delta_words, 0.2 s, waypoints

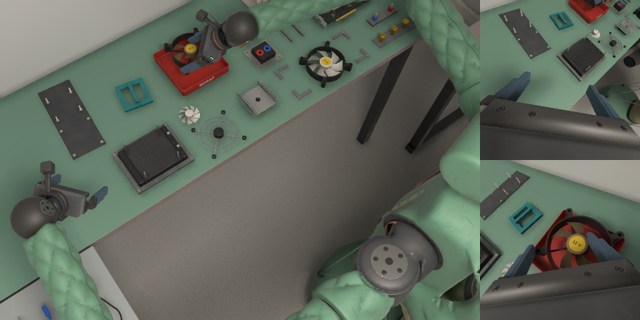R -122 1246 993, -72 69 11, 15 1 99, 100. L -356 1168 535, 18 71 68, 97 0 -26, 110. Base. Camera 2127, 2 89 46, 100 -2 0

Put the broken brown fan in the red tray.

R right 1 down 9 near 1 tipaway 0 close 10 L right 0 B500500500
